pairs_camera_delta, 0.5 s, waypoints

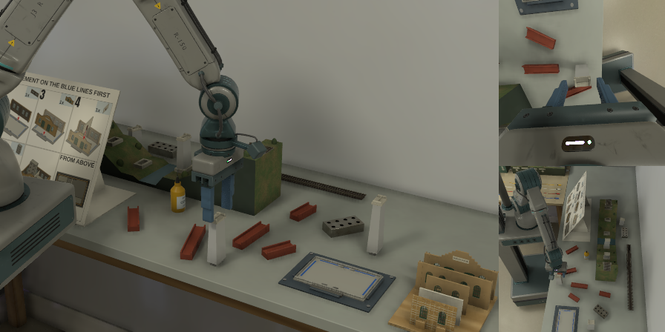R -61 82 1490, -3 92 39, -50 33 -80, 56. Camera 788, 2 -92 -40

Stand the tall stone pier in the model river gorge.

position x=-1 y=+17 z=+8 rotation rx=+0.0 ry=+0.3 rz=+0.0
